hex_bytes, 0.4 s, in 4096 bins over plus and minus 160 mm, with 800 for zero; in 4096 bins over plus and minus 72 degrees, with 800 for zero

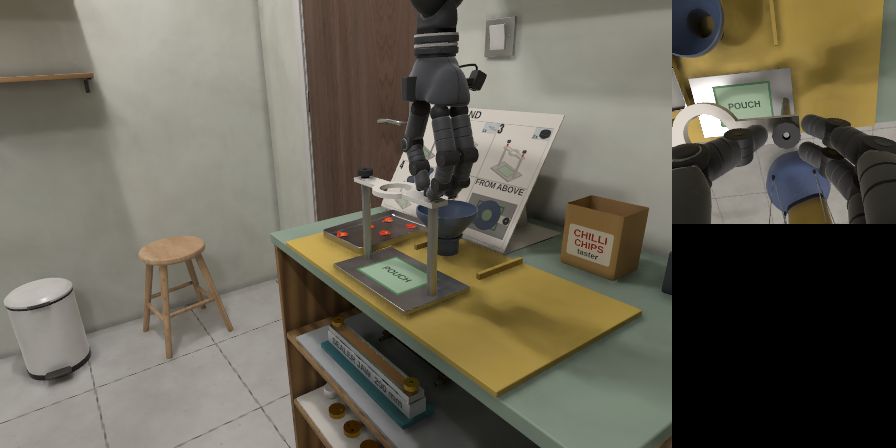R 136 175 657, 0 100 0, 36 0 -93, 32, tips 0 -28 176, 15 26 178, -15 26 178. Base. Camera 386, -2 34 94, 100 5 0

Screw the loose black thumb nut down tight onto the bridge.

8048048248037FA82AE1A8008588018007AC8018007A7801800800800
